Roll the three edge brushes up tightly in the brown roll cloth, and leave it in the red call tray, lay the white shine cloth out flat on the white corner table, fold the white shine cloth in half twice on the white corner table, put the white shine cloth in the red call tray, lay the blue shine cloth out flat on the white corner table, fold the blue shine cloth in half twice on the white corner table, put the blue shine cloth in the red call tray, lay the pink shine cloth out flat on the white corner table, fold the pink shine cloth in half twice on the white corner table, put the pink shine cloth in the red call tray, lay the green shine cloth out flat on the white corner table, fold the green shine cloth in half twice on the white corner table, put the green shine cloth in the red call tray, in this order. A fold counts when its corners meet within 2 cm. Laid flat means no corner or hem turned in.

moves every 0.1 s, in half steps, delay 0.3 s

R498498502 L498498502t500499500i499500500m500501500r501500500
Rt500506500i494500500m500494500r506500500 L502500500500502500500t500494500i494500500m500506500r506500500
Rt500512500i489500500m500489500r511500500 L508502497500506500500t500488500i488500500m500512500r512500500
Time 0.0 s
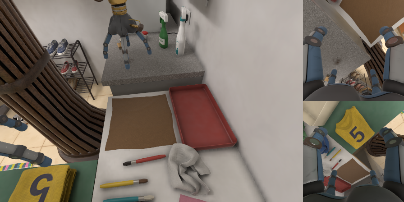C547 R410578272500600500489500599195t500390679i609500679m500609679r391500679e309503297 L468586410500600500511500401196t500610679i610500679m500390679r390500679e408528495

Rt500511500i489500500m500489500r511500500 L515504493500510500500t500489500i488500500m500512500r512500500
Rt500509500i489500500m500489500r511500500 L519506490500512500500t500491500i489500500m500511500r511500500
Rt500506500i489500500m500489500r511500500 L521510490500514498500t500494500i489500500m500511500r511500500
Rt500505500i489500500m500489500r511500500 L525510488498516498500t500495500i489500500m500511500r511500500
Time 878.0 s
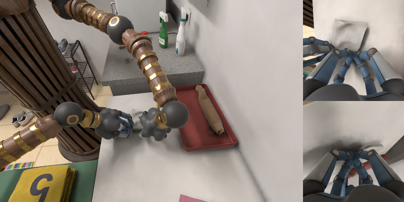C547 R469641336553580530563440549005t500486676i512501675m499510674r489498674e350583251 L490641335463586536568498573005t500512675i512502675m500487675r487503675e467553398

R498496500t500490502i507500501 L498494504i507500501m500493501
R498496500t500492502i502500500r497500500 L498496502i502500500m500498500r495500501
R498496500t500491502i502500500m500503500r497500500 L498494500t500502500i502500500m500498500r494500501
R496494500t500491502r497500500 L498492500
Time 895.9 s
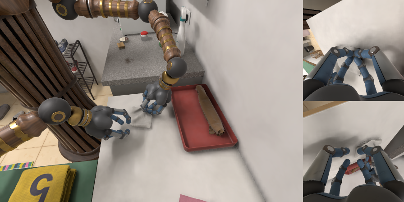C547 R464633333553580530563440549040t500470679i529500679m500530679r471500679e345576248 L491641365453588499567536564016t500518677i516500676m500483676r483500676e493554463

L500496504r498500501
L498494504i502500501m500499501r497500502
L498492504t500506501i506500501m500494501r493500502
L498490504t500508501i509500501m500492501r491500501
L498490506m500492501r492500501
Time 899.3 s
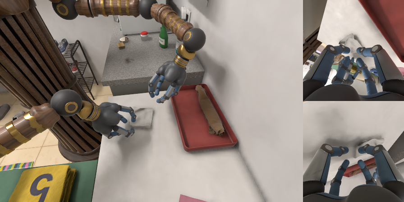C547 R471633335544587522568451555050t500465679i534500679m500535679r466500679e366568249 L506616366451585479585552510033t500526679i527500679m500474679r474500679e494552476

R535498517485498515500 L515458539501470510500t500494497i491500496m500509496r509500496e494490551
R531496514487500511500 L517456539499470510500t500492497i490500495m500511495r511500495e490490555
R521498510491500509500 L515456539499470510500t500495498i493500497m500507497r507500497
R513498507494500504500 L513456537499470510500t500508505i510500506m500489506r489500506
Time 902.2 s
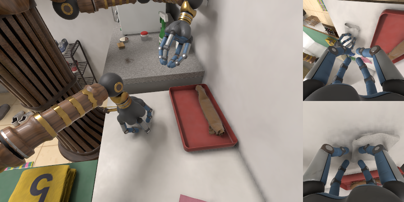C547 R484641340526596506574476562049t500466678i535500679m500535679r466500679e396560259 L517588390460574446544567560029t500524679i524500679m500476679r476500679e485542513

R496508502t500504499i493500497m500493497r508500497
R496508504t500508497i487500495m500487495r514500494
R496508506t500512494i480500491m500481491r520500490
R496506506t500509496i485500493m500485493r515500493
R494502504t500510496i486500493m500486493r514500493
R494498502t500505499i494500498m500494498r506500498
R496498502t500489506i515500509m500515509r484500509
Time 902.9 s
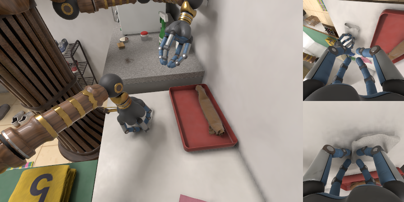C547 R484643340526596506574476562022t500477674i519500672m500519672r483500672e396562259 L517588389460574446544567560029t500524679i524500679m500476679r476500679e485542513

R496498504t500488506i515500509m500515509r485501509
R496500504t500497502i503500503m500503503r496500503
R494502502t500508497i486500493m500485493r515500493
R494502504t500514493i477500487m500476486r524500486
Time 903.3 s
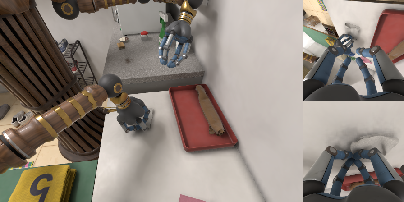C547 R483643341527596506574475562021t500478675i519500674m500519674r482500674e396562259 L517588390460574446544567560029t500524679i524500679m500476679r476500679e485542513

R496500504t500508497i487500493m500487493r514500493
R496498504t500508496i488500493m499488493r512501493
Rt500507497
R494500502i487499493r510501495
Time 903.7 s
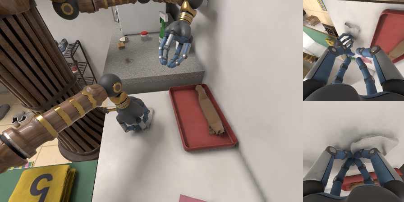C547 R483643342527596506574475562006t500485672i511500671m500510670r491499669e396562259 L517588389460574446544567560029t500524679i524500679m500476679r476500679e485542513

R494500502t500507496m500488493
R496500504t500508496i486499492r510502494
R496500504m500487493
Rr510502493
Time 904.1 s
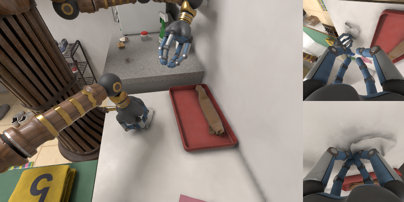C547 R482643342527596506574475562006t500486673i511501672m500511671r493498670e396562259 L517588389460574446544567560029t500524679i524500679m500476679r476500679e485542513

R494500502t500509495i485499491r511502493
R494500504m500486492
R494500506
Rt500510495m500486491r512502493
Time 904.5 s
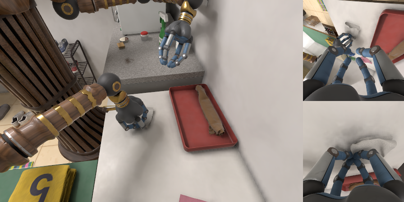C547 R482643343527596506574475562005t500486673i511501672m500510672r493498670e396563259 L517588389460574446544567560029t500524679i524500679m500476679r476500679e485542513

R496498504
Ri484499490
R496496502t500511494m500485491r513502492
hold
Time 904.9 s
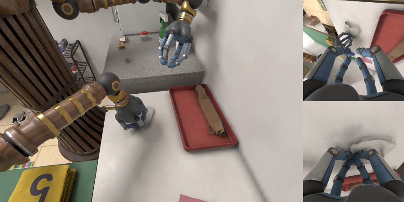C547 R481643344527596506574475562005t500486674i511501673m500510672r493498671e396563260 L517588389460574446544567560029t500524679i524500679m500476679r476500679e485542513

R498496500i483499489m500484490
R498494500t500511493r513502491
hold
hold
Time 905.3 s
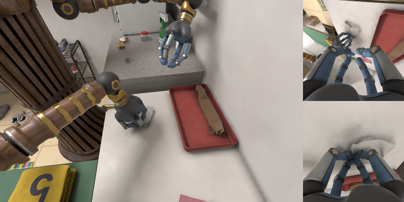C547 R481642344527596506574475562005t500486675i511501673m500511673r493498671e396563260 L517588389460574446544567560029t500524679i524500679m500476679r476500679e485542513

hold
hold
hold
R500498498
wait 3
